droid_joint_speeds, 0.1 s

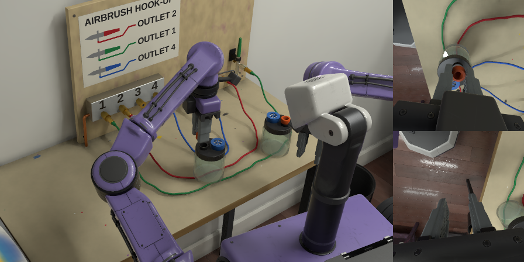R joints 170 49 51 123 -1 -113 154, 321 -180 141, 0 -1 -100, 86 51 0, 35. L joints 109 15 104 76 -16 -147 -147, 490 26 142, 0 0 -100, 100 -5 0, 22. Torso joints 519. Base. Camera -520 577 1023, 70 -37 -61, -44 -90 5

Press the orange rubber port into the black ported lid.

[0.00, 0.00, 0.00, 0.00, 0.00, 0.00, 0.00, 0.63, -0.01, -0.03, 0.01, -0.01, -0.02, 0.02, 0.01, 1.00, 0.000, 0.000, 0.000, 0.00]
